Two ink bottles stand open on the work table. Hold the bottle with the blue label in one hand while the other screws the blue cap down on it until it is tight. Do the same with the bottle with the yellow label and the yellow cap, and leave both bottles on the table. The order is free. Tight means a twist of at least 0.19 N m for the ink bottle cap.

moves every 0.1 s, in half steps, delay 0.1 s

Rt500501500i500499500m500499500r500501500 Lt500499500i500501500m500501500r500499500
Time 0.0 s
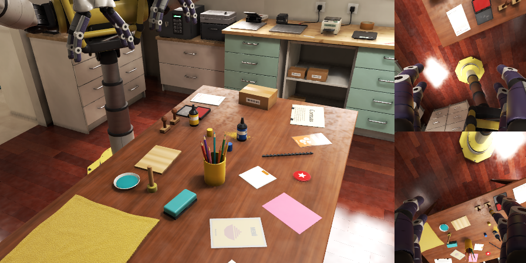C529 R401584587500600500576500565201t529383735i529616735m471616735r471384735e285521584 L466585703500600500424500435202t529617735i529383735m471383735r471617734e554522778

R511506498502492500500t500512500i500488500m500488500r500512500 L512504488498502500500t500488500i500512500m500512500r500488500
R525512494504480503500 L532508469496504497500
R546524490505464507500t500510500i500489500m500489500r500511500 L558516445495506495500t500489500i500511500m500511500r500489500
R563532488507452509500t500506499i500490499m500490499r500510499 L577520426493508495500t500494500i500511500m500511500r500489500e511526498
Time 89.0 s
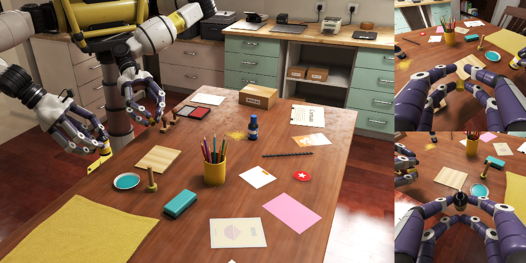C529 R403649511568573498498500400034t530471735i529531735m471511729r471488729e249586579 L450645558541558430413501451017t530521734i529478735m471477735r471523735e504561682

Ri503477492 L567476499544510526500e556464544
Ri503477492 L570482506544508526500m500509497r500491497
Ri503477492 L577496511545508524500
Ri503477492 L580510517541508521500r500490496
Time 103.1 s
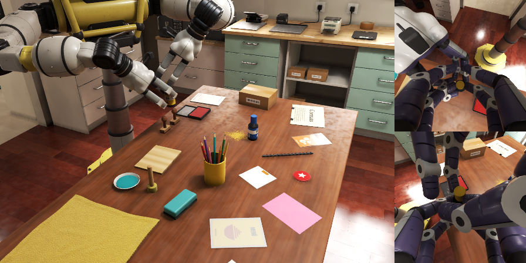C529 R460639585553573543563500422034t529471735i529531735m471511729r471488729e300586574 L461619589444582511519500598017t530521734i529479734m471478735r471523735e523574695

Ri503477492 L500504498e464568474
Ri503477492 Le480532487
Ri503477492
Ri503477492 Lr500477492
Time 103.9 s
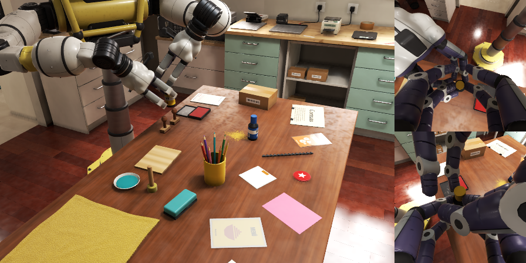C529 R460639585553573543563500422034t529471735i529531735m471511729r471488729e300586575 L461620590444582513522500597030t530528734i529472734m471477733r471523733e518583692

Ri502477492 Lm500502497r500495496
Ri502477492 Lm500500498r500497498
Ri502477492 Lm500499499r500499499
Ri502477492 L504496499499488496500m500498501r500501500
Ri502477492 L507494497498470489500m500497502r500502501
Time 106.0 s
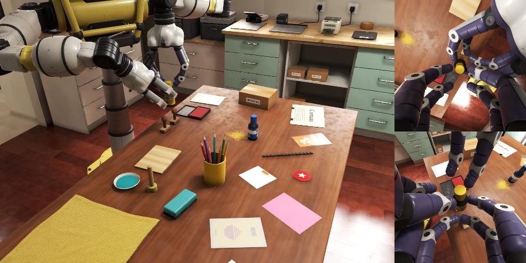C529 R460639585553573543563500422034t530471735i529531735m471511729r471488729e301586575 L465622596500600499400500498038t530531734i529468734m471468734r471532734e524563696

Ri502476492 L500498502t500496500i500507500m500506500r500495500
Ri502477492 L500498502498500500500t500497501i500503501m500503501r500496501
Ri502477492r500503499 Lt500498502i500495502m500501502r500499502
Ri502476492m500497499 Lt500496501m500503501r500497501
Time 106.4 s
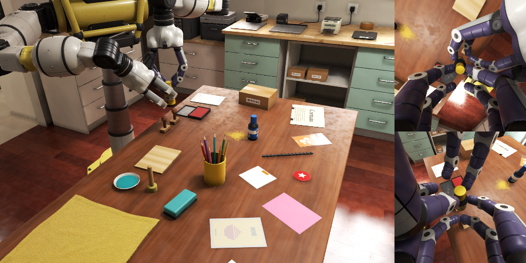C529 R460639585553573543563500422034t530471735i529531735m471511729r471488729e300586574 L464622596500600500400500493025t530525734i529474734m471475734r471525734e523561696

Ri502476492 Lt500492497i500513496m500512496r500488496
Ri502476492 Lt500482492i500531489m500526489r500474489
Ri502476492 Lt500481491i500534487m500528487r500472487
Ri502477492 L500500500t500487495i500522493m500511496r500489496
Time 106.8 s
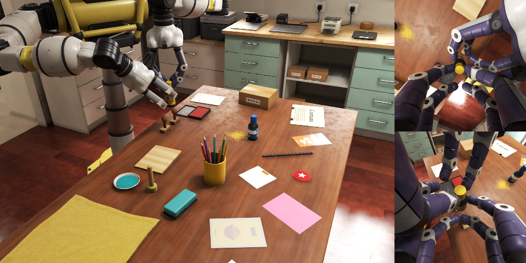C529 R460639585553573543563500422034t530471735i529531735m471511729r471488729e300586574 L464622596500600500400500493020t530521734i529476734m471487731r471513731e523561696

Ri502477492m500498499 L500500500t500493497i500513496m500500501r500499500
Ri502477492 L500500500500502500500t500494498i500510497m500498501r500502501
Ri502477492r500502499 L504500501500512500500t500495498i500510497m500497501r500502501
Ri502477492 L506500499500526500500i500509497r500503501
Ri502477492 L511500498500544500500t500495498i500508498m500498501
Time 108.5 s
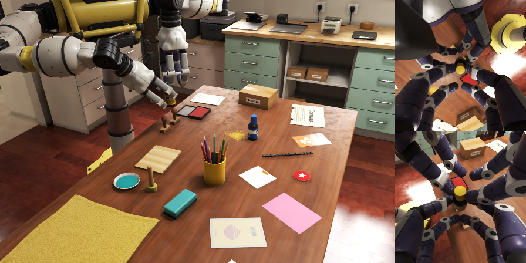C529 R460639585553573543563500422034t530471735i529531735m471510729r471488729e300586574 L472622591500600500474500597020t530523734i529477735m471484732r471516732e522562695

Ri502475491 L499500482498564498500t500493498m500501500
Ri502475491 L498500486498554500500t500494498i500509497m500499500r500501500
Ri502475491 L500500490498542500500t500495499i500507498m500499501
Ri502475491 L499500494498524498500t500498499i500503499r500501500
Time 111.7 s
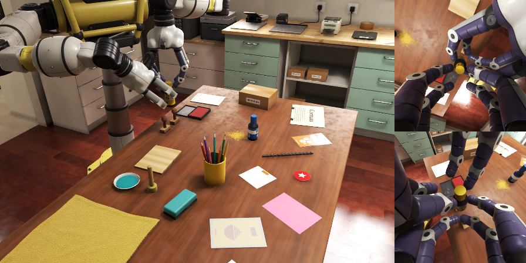C529 R460639585553573543563500422034t530471735i529531735m471510728r471488729e300586574 L465623596500600500400500498034t530530735i529470735m471470734r471530734e523561696

Ri502475491 Lt500495500i500506499m500504500r500495500
Ri502475492r500504499 Lt500495500i500501499m500504500r500495500
Ri502475492 Lm500504500
Ri502475492 Lt500498499i500504499m500502499r500498499
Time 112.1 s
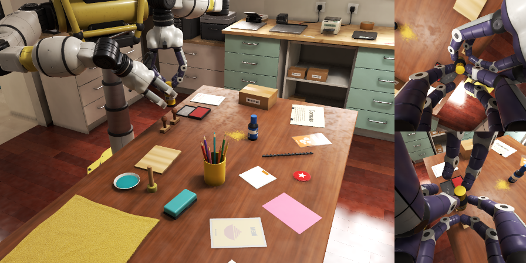C529 R460639585553573543563500422034t530471735i529531735m471510728r471488729e300586574 L465623596500600500400500493023t530524735i529475735m471475734r471524734e523561696

Rt500517494i502475492m500497499 Lt499491496i500517494m500512495r500488495
Ri502476492r500503499 Lt499485493i500526490m500520491r500479491
Rt500516494i502476492m500498499
Ri502477492r500502499 L500498500500502500500i500523491m500510496r500490496
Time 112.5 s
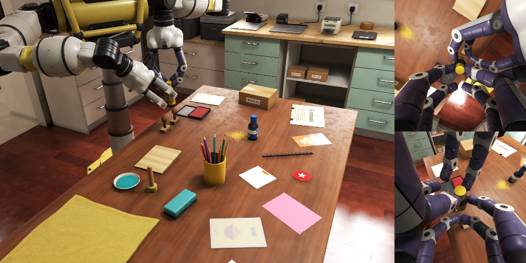C529 R460639585553573543563500422034t530471735i529531735m471510729r471488729e300586574 L465623596500600500400500493020t529522734i529477734m471486730r471512730e523561696

Ri502477492 L502498500500512500500t500487495i500521492m500506498r500494498
Ri502477492 L506500499500526500500t500488496i500520493m500505499r500495499
Ri502476492r500503499 L510500500500542500500m500504499r500496499
Rt500517494i502476492m500497499 L514500498500554500500t500489496i500518494m500503499r500497499
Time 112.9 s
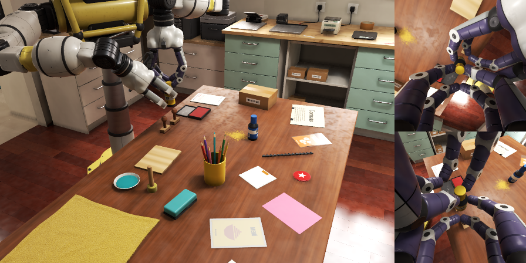C529 R460639585553573543563500422034t530471735i529531735m471511729r471488729e300586574 L465623596500600500400500506019t529522734i529477734m471488730r471510730e523562696

Ri502476492 L515500496500560500500t500490496i500516494m500501499r500499499
Ri502476492 L515500494500562500500t500492497i500514495m500499500r500501500
Ri502476492 L513500492500562500500i499512496m500498501r500502501
Ri502476492 L512500490500562500500t500493497
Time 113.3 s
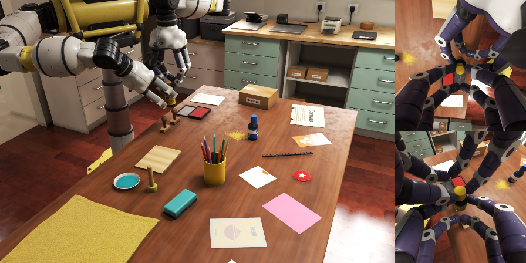C529 R460639585553573543563500422034t530471735i529531735m471511729r471488729e300586574 L469623595500600500412500548020t529522734i529477734m471487730r471511730e524562696

Rt500516494i502477492 L510500489500560500500i499512496
Ri502477492m500498499r500502499 L510500488500562500500i499512496
Ri502477492 L510500488498562498500
Ri502477492 L508500487498560498500
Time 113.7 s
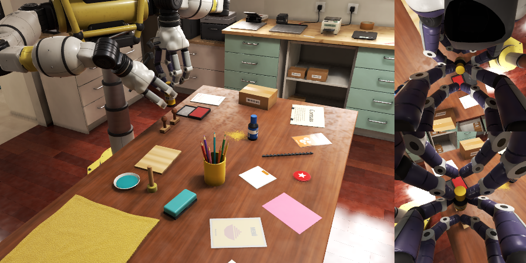C529 R460639585553573543563500422034t530471735i529531735m471511729r471488729e300586574 L471623593499600501442499582020t529523734i529477735m471486731r471512731e523562695

Ri502476492m500497499r500503499 L504500487498562500500t500491497i499513495m500501500r500499499
Rt500517494i502476492 L505500485500562500500
Ri502476492 L503500484500560500500
Ri502476492 L501500484498562498500
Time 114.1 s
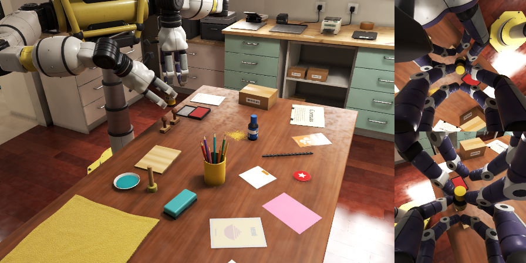C529 R460639585553573543563500422034t530471735i529531735m471511729r471488729e300586574 L472623590499600501479499598020t530522734i529477734m471486731r471511730e522562694

Ri502476492 L498500486498554498500
Rt499516494i502477492 L500500490498540500500t500493498i499511497
Ri502477492m500498499r500502499 L501500492498524500500t500497499i500504499
Ri502477492 Lt500501500i500498500m500499500r500501500
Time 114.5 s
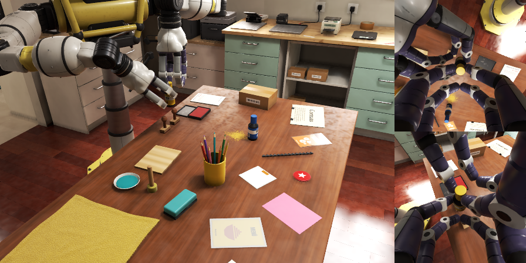C529 R460639585553573543562500422034t530471735i529531735m471511729r471488729e300586574 L472623587500600501517499598019t530522734i529478734m471487731r471511730e519562692

Ri502476492 Lt499503500i500496500m500497500r500503500
Ri502475491m500497498r500503498 L500500500t499504499i500494500m500495500r500505500
Rt500516494i502475491m500496498r500504498 Lt499507499i500492500m500489502r500513502
Rt500517494i502474491 Lt500507500i500495500m500488503r500514503
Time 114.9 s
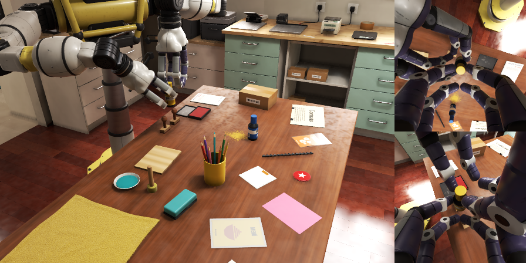C529 R460639585553573543563500422034t529471735i529531735m471511729r471488729e301586574 L472623587500600500521500598026t530526735i529474734m471484731r471514730e519562693

Rt500518494i502472490m500495498r500505498 Lt500504500m500489503r500512503
Ri502472490m500494498r500506498 Lt500500501m500493502r500507502
Ri502473490 Lt500499500m500496501r500504502
Ri502473490m500495498r500505498 Lr500503501
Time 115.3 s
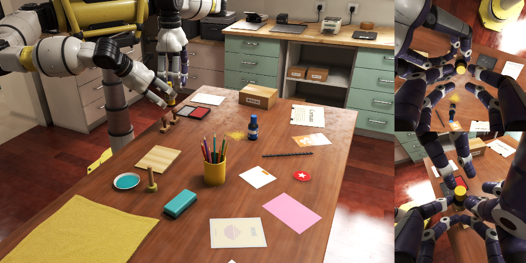C529 R460639585553573543563500422034t529471735i529531735m471510729r471488729e300586574 L472623587500600500521500598036t530531735i529470734m471471734r471529734e519562693

Rt500517494i502474491m500496498r500504498 Lr500502501
Ri502475491m500497498
Rt500516494i502476492m500497499r500503499
Ri502475492 L501500504500486500500
Rt500517494i502475491 L502500511500466500500
Ri502475491m500496498r500504498 L503500517500444500500
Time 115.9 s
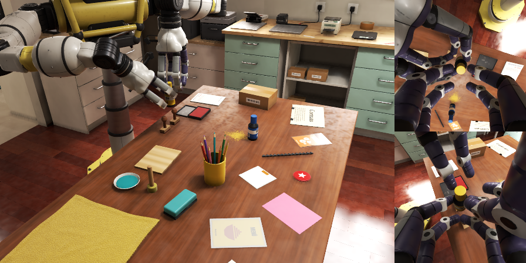C529 R460639585553573543563500422034t529471735i529531735m471511729r471488729e300586575 L472623588500600500514500599036t530531734i529470734m471470734r471531735e520562693

Ri502475491 L502500523500428500500
Ri502475491r500503498 L498500522500418500500
Ri502475492m500497499r500503499 L494500521502418502500
Ri502475492 L491500519502418502500
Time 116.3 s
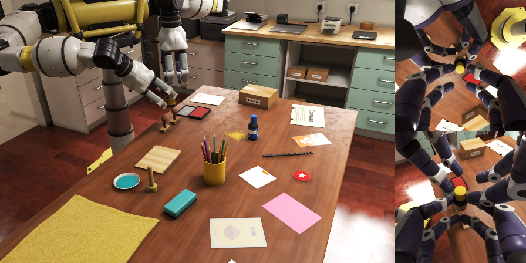C529 R460639585553573543563500422034t529471735i529531735m471510729r471488729e300586574 L472623591501600499469501595036t530531734i529470734m471470734r471531735e523562696

Ri502474491m500496499r500504499 L489500516502418502500
Ri502474491m500496498 L486500514502420500500
Ri502475491 L482500511502418500500
Rt500516494i502475491m500497498r500503498 L480500509502420502500
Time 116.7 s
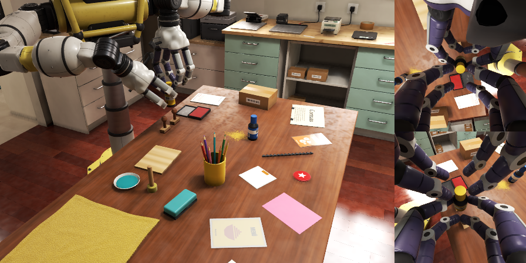C529 R460639585553573543563500422034t529471735i529531735m471510729r471488729e300586574 L470623595501600500416501554036t530531734i529470734m471470734r471531735e524562697

Ri502476492m500498499r500503499 L481500507500420502500
Ri502476492 L483500505500432500500
Rt500517494i502474491m500496498r500504498 L485500504500444500500t500497500i500503500m500502500r500496500
Ri501474491 L492500501502470502500t500489500i500511500m500511500r500488500
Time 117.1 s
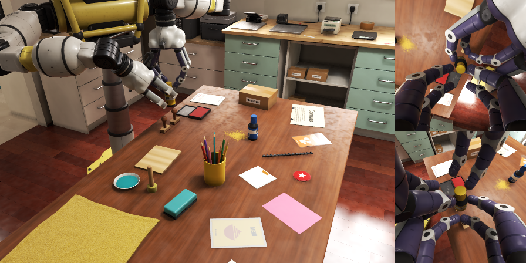C529 R460639585553573543563500422034t529471735i529531735m471511729r471488729e300586574 L466623596501600500400501507036t530531734i529470734m471470734r471531735e524562696

Ri501474491 Lt500489500i500511500r500488500
Ri501475491 Lt500489500i500512500m500511500r500488500
Ri501474491 Lt500495497i500509496m500507497r500492496
Ri501474491 L500500500500500500500t500485493i500524489m500518491r500481490
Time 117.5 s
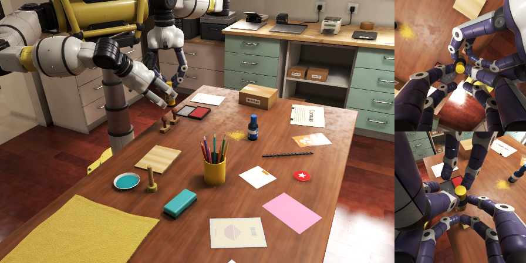C529 R460639585553573543563500422034t529471735i529531735m471510728r471488729e301586575 L465623596500600500400500493021t530523735i529476736m471480734r471519735e523562696

Ri501474491 Lt500476487i500537481m500529484r500471483
Lt500474488r500475486
R500500500 Lt500473488i500537482m500525488r500475488
Li500538482
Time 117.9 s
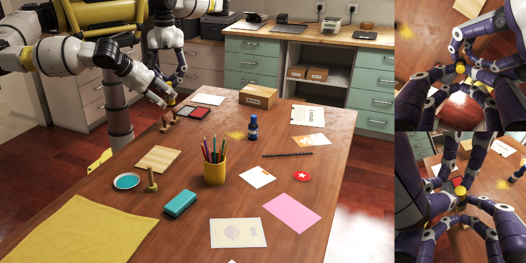C529 R460639585553573543563500422034t529471735i529531735m471510728r471488729e300586574 L465623596500600500400500493019t530522734i529478734m471489729r471509729e523562696

hold
L502498500500508500500
L506498499500520500500
L508498499500532500500
L511500498498540500500
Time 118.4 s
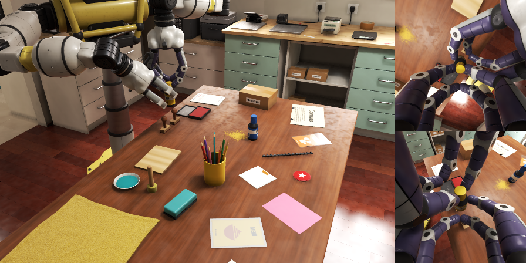C529 R460639585553573543563500422034t529471735i529531735m471510728r471488729e300586574 L466623596500600501400500503018t530522734i529478734m471489730r471509729e524562696

L511500498498546500500
L511500498500546500500
L511498496500548500500
L511500496500546500500
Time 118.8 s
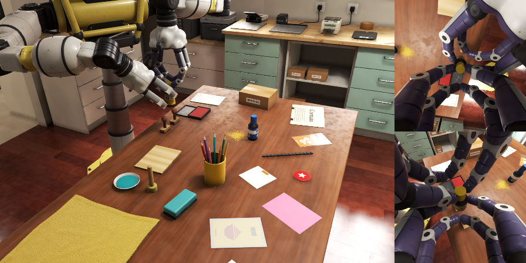C529 R460639585553573542562500422034t530471735i529531735m471510728r471488729e300586574 L468623596500600500406500534018t531522734i529478734m471489730r471509729e524562697

L509498495500540500500
L505500495500532500500
L503500496500520500500
Lt498477491i501532486m500521490r500479490
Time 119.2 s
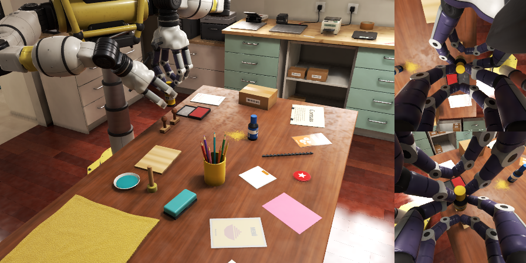C529 R460639585553573542562500421034t530470735i529530734m471510728r471488729e300586574 L470623595500600501417499556018t531522734i529478734m471489730r471509729e524562697

Lt499490496i500514495m500509496r500491496
R500500500500496500500i501476492 Lt500501500i500499500m500499500r500501500
Lt500503500i500497500m500497500r500503500
Ri501476492 Lt500504500i500496500m500496500r500504500
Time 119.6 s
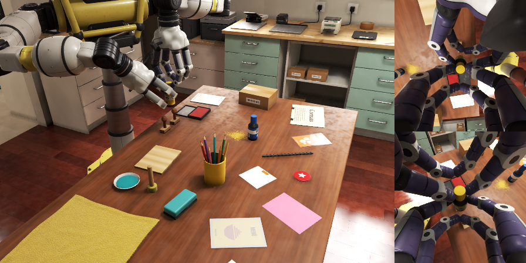C529 R460639585553573542562500422034t530470735i529530734m471510728r471488729e300586574 L470623595500600500419500558020t531523734i529477734m471488730r471509730e524562697

Ri501475492 Lt499508500i500492500m500488502r500514502
Ri501475492 Lt498508500m500486503r500516503
Ri501475492 Lt498503500i500496500m500487503r500514503
Ri501475492 Lm500492502r500509502
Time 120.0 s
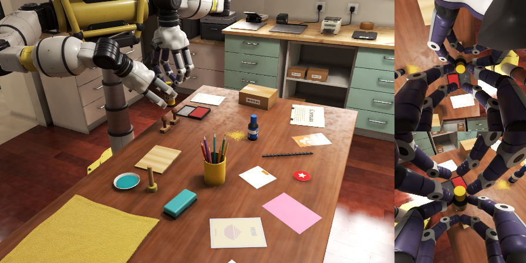C529 R460639585553573543563500422034t529471735i529531735m471510728r471488729e301586575 L470623595500600500419500559035t531531734i529470734m471478732r471521731e524562697

Ri501476492r500503499 Lm500496502r500505502
Lm500498501
hold
Lm500499500
Ri501476492m500497499
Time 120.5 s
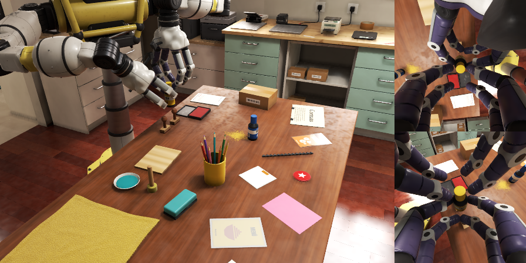C529 R460639585553573543563500422034t529471735i529531735m471510728r471488729e301586575 L470623595500600500419500559036t529531734i529469734m471470734r471530734e524562697

L496500501500484500500
L489500504500464500500
L483498507500440500500
L479498507500422500500
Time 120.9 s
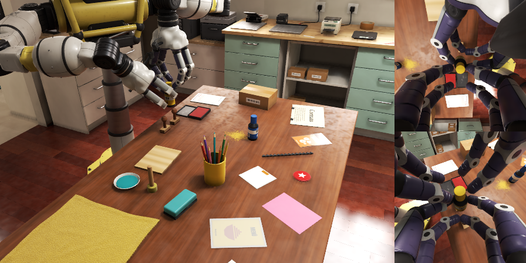C529 R460639585553573543563500422034t529471735i529531735m471511729r471488729e301586575 L468623596500600500410500544036t529531734i529469734m471469734r471530734e524562697

L481500505500424500500
L484502501500438500500t500497500i500503500m500503500r500497500
Rt500517494i501477492m500498499r500502499 L492500501500466500500t500489500i500512500m500512500r500489500
L496500501500488500500t500489500r500489500
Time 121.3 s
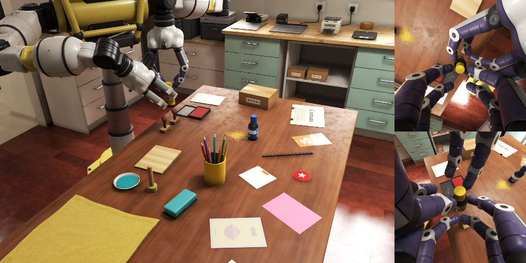C529 R460639585553573543563500422034t529471735i529531735m471511729r471488729e301586575 L464623596500600500400500493029t529527734i529472735m471472734r471527734e523562696

Lt500488500i500512500m500512500r500488500
L502500500t500495497i500509495m500507496r500493496
R500498500 Lt500486492i500524488m500518490r500481490
Lt500477487i500537480m500529483r500471483
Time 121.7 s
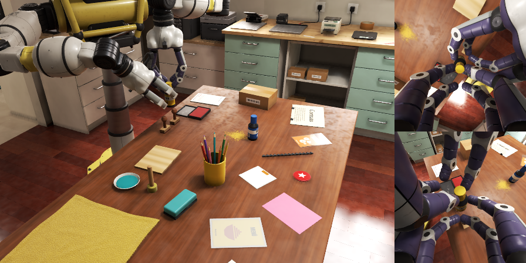C529 R460639585553573543563500422034t529471735i529531735m471511729r471488729e301586575 L465623596500600500400500493020t529522735i529476735m471484732r471515732e523562696

Lm500524487r500476487
Lt500474489i500537483m500523489r500477489
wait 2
L502498500500508500500
L504498499500520500500
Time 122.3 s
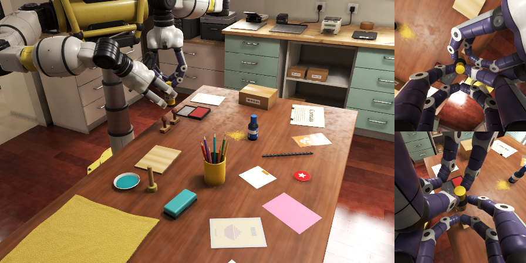C529 R460639585553573543563500423034t529471735i529531735m471511729r471488729e301586575 L465623596500600500400500494018t529521734i529478734m471490729r471509729e523562696

L508500499500532500500
L510500500500540500500
R500500500500500500500 L512500498500548500500
L511498496500548500500
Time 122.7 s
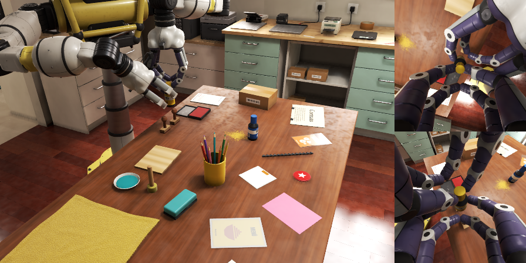C529 R460639585553573543563500422034t530470736i529530734m471511729r471488729e300586574 L466623596500600500402500518018t531521734i529478734m471490729r471509729e524562696

L509500495500542500500
L507500497500532500500
L504500499498520500500
hold
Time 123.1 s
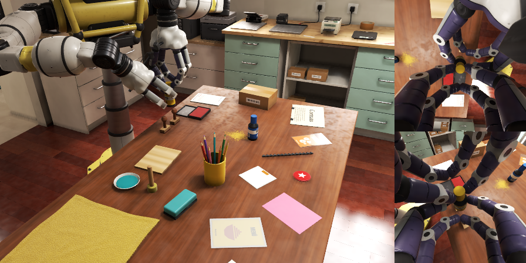C529 R460639585553573542562500421034t530470736i529530734m471511729r471488729e300586574 L468623596500600501409500542018t532522734i529478734m471490729r471509729e524562696

hold
Ri501479494m500497499r500503499 Lt498478490i501532486m500520491r500481491
Lt499491497i500514496m500508497r500492497
R500500500500496500500 Lt500501500i500499500m500499500r500501500
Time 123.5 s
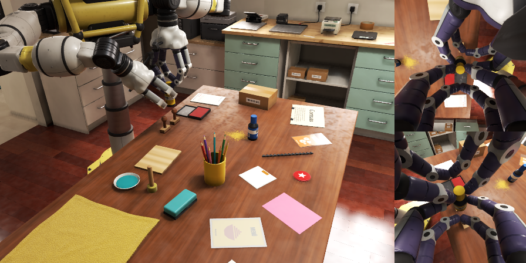C529 R460639585553573542562500422034t530470736i529530734m471511729r471488729e300586574 L468623596500600500411500545018t531522734i529478734m471490729r471509729e524562697

R500500500 Lt500503500i500497500m500497500r500502500
Ri501479493m500498499r500502499 Lt500505500i500496500m500496500r500504500
Ri501479493 Lt499511500i500490500m500486502r500515502
Ri501478493 Li500490500m500483504r500518504
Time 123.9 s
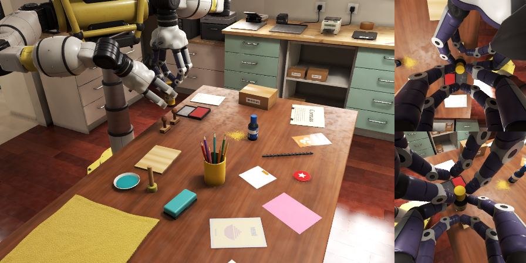C529 R460639585553573543563500423034t529471735i529531735m471511729r471488729e301586575 L468623596500600500411500545027t531526734i529474734m471486729r471513729e524562697

Ri501478493 Lt499506500i500494500m500484504r500516504
Lm500490503r500510503
L498500500t499502501
Lm500497501r500503501
